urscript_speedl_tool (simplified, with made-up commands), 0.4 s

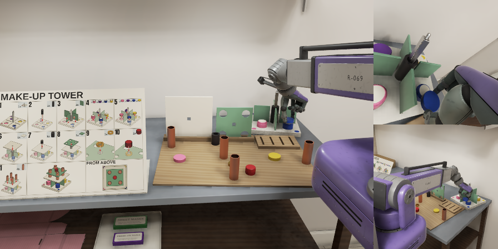R 388 464 1140, 0 100 -1, 77 1 64, 15, tips 15 22 122, 15 72 123, 7 32 70, -8 28 65, -17 31 57. Base. Camera 538, 0 39 92, 100 1 0

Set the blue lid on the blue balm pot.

speedl(in_tool([0.027, 0.049, 0.023, 0.00, 0.00, -0.23]), a=5)
rq_move(254)
set_thumb([0.000, 0.000, 0.000])
set_index([0.000, 0.000, 0.000])
set_middle([0.000, 0.000, 0.000])
set_ring([0.000, 0.000, 0.000])
set_little([0.000, 0.000, 0.000])
set_base([0.000, 0.000, 0.000])
